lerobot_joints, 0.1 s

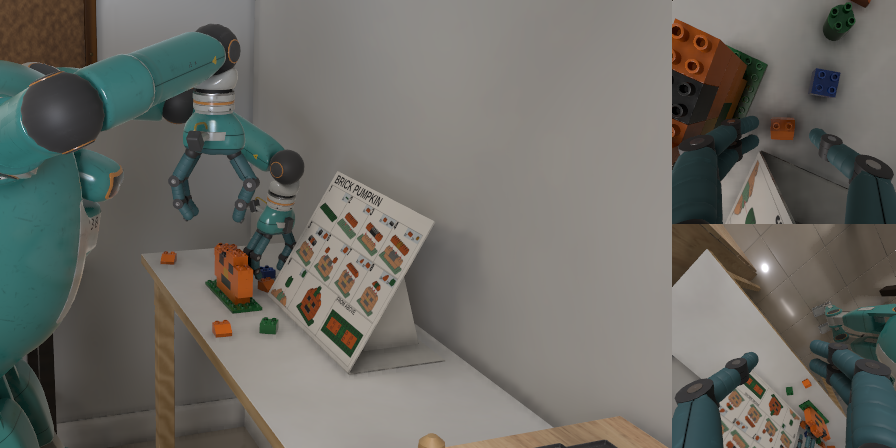R joints 85 96 -49 126 113 -98 -103, 338 -307 326, 1 1 -100, -92 39 -1, 56, tips 0 -37 146, 12 36 147, -12 36 147. L joints 83 54 -86 83 -94 82 82, 497 267 49, -12 17 -98, 83 56 0, 55, tips 0 37 145, 12 -35 147, -12 -35 147. Torso joints 469. Base. Camera 234 -1679 681, 20 94 -26, 98 -19 4
{"right_j1.pos": 85.0, "right_j2.pos": 96.2, "right_j3.pos": -48.5, "right_j4.pos": 126.1, "right_j5.pos": 113.4, "right_j6.pos": -98.1, "right_j7.pos": -102.6, "right_grip.pos": 45, "right_thumb_x.pos": 0.0, "right_thumb_y.pos": -37.2, "right_thumb_z.pos": 145.5, "right_index_x.pos": 11.5, "right_index_y.pos": 36.1, "right_index_z.pos": 146.6, "right_middle_x.pos": -11.5, "right_middle_y.pos": 36.1, "right_middle_z.pos": 146.7, "left_j1.pos": 83.4, "left_j2.pos": 54.0, "left_j3.pos": -85.5, "left_j4.pos": 82.6, "left_j5.pos": -93.6, "left_j6.pos": 81.5, "left_j7.pos": 81.5, "left_grip.pos": 44, "left_thumb_x.pos": 0.0, "left_thumb_y.pos": 36.7, "left_thumb_z.pos": 145.1, "left_index_x.pos": 11.5, "left_index_y.pos": -35.3, "left_index_z.pos": 146.9, "left_middle_x.pos": -11.5, "left_middle_y.pos": -35.5, "left_middle_z.pos": 146.7, "t1.pos": 469.4, "forward.pos": 0.0, "left.pos": 0.0, "turn_left.pos": 0.0}

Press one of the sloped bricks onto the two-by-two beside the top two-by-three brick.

{"right_j1.pos": 85.0, "right_j2.pos": 96.2, "right_j3.pos": -48.6, "right_j4.pos": 126.0, "right_j5.pos": 113.3, "right_j6.pos": -98.1, "right_j7.pos": -102.6, "right_grip.pos": 45, "right_thumb_x.pos": 0.0, "right_thumb_y.pos": -37.5, "right_thumb_z.pos": 145.6, "right_index_x.pos": 11.5, "right_index_y.pos": 36.2, "right_index_z.pos": 146.5, "right_middle_x.pos": -11.5, "right_middle_y.pos": 36.4, "right_middle_z.pos": 147.2, "left_j1.pos": 82.4, "left_j2.pos": 52.7, "left_j3.pos": -85.8, "left_j4.pos": 81.1, "left_j5.pos": -94.1, "left_j6.pos": 80.6, "left_j7.pos": 82.2, "left_grip.pos": 30, "left_thumb_x.pos": 0.0, "left_thumb_y.pos": 26.7, "left_thumb_z.pos": 145.1, "left_index_x.pos": 11.5, "left_index_y.pos": -24.8, "left_index_z.pos": 146.9, "left_middle_x.pos": -11.5, "left_middle_y.pos": -25.5, "left_middle_z.pos": 146.7, "t1.pos": 469.4, "forward.pos": 0.1, "left.pos": 0.1, "turn_left.pos": 0.0}
